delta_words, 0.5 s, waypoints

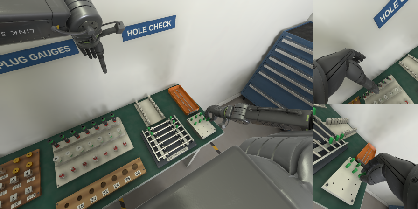R 278 631 402, -3 100 5, -49 -6 87, 5, tips 13 29 105, 18 48 105, 3 46 105, -8 34 55, -18 33 50. L -189 278 401, 0 100 0, 48 0 -88, 81, tips 13 10 103, 18 -89 104, 3 -90 105, -11 -90 102, -24 -88 86. Base. Head -29 52. Camera 1556, 0 79 62, 100 0 0

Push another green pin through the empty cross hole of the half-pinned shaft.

R left 199 up 11 near 63 tipaway 0 close 5t501506498i499494498m500499500r500500500l500500500 L right 0 B500500500
